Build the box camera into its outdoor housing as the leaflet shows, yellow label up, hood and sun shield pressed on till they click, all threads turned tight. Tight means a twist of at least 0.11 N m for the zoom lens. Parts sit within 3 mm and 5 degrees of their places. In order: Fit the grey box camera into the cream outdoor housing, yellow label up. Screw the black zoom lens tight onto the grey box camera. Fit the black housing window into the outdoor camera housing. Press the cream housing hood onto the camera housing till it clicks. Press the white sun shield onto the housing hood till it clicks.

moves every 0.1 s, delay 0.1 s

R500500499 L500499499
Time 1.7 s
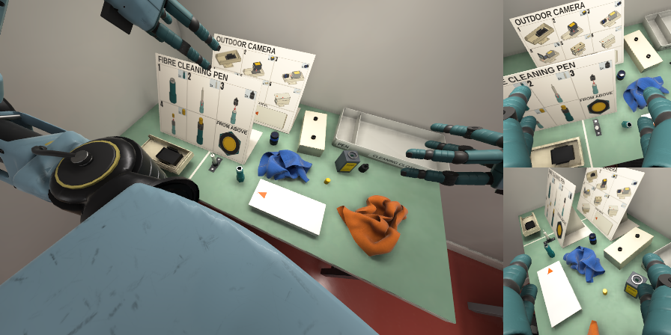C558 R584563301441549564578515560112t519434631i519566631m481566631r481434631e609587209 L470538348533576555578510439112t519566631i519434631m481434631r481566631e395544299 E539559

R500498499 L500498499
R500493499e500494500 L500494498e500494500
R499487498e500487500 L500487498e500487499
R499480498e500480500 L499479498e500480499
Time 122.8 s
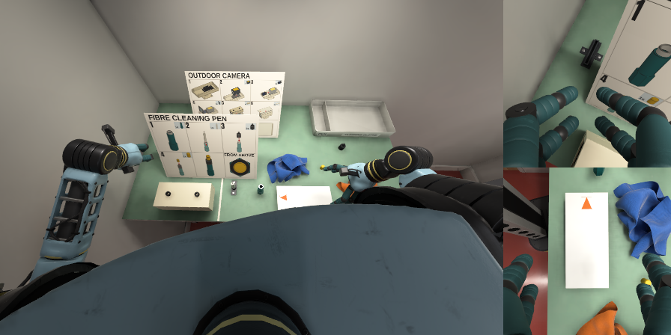C565 R574640297465594500500500600112t519436631i519565631m481564631r481435631e601589221 L406629320480586546592500539018t518517631i519483631m481483631r481517631e404603223 E486566

hold
R500500499t500499500m500501500r500499500
R500508499
R500518499
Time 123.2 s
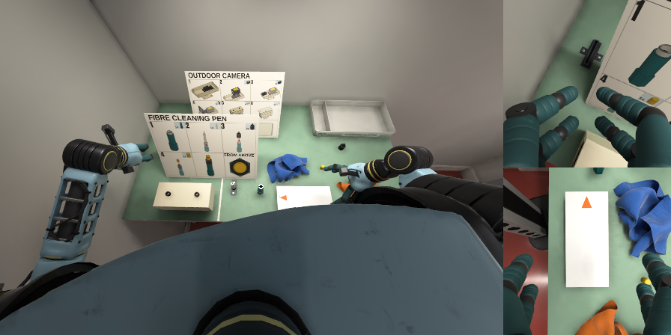C565 R574640297466594500500500600112t519436631i519565631m481564631r481435631e601589221 L406629320480586546592500539018t518517631i519483631m481483631r481517631e404603223 E486566

R500531499
R500542499
R500549499500500500500
R499552499
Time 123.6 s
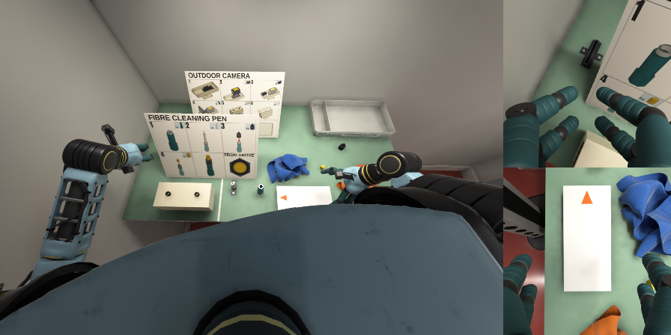C565 R574646297466594500500500600112t519435631i519565631m481565631r481434631e600590221 L406629320480586546592500539018t518517631i519483631m481483631r481517631e404603223 E486566

R497553499
R492552499
R489548498
R489542499500500499500
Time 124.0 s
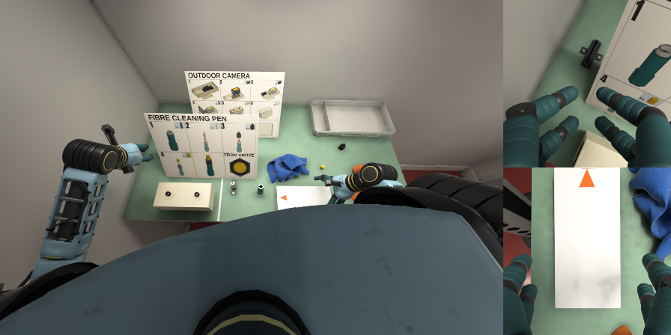C565 R573666297466594500500500600112t519435631i519565631m481565631r481434631e597594224 L406629320480586546592500539018t518517631i519483631m481483631r481517631e404603223 E486566

R490534499
R493526499
R495517499
hold
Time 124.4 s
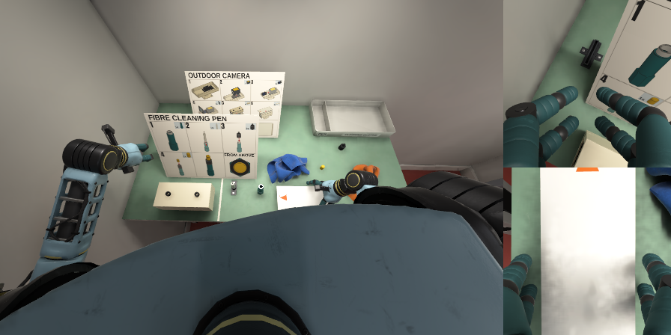C565 R570678297466594499500501600112t519435631i519565631m481565631r481434631e594598226 L406629320480586546592500539018t518517631i519483631m481483631r481517631e404603223 E486566

hold
Rt500502500i500497500r500503500
Rt500505500i500494500r500505500
Rr500503500
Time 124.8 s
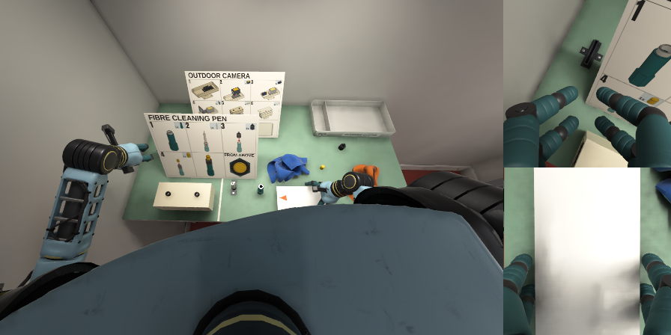C565 R569681297466594500500501600111t519436631i519564631m481566631r481435631e594599227 L406629320480586546592500539018t518517631i519483631m481483631r481517631e404603223 E486566

Rt500505500i500495500r500499500
Rt500505500i500499500
Rt500502501i500495502m500495502r500506502
Rt500513502i500476503m500476505r500525504
Rt500525503i500458501m500458505r500542503
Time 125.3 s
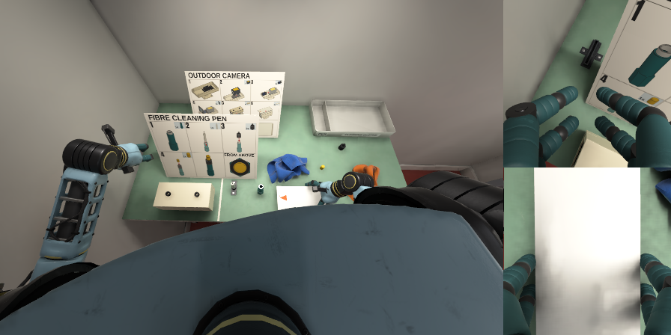C565 R569681297466594500500500600103t519441631i519560631m481565631r481437631e594599227 L406629320480586546592500539018t518517631i519483631m481483631r481517631e404603223 E486566

Rt500532502i500450498m500450502r500549500
Rt500531501i500451497
Ri500451497m500453501r500545500
Rt500531501
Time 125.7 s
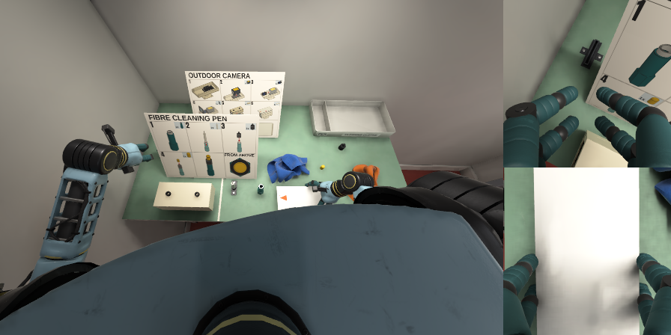C565 R569681297467594500500500600099t519443631i519558631m481561632r481441632e594599227 L406629320480586546592500539018t518517631i519483631m481483631r481517631e404603223 E486566

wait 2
R499487500497498501500
R496471503494494501500
R489452508488486501500
R482441512482479500500
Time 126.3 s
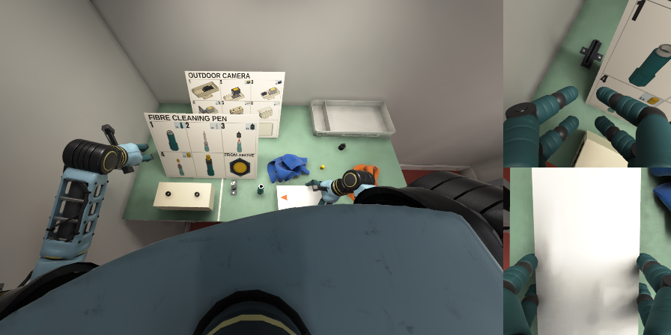C565 R569677297467594497498502600099t519443631i519558631m481560632r481442632e595599228 L406629320480586546592500539018t518517631i519483631m481483631r481517631e404603223 E486566

R472438513478473499500e524506571
R464440513476471498500e523502588
R455444511475470497500e515497600
R448448509476471497500e501494603
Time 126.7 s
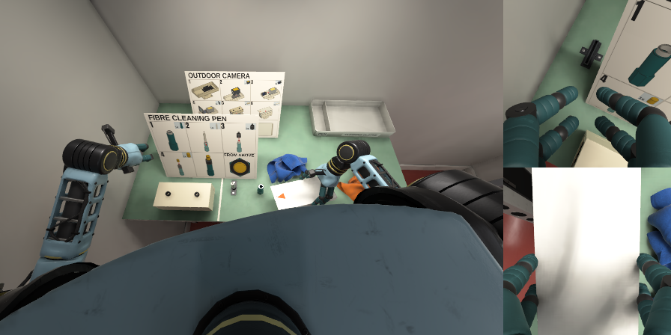C565 R560658300473591469472523593099t519443631i519558631m481560632r481441632e603600247 L406629320480586546592500539018t518517631i519483631m481483631r481517631e403603223 E486566

R443453506479475497500e483495597
R438458505482479497500m500456501e469496586
R433463503486484498500e459497573
R429468501490489499500e452496564
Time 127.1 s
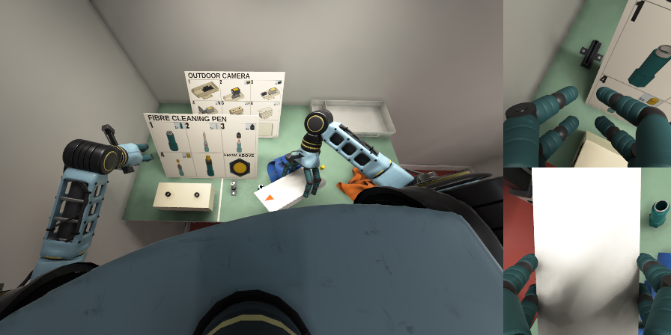C565 R544644302488582444450544575099t519443631i519558631m481560632r481442632e600599278 L406629320480586546592500539018t518517631i519483631m481483631r481517631e404603222 E486566

R426474499e452491555
R424479498499499500500e454485551
R423483496503504501500e458480546
R423488495506508501500e460477541
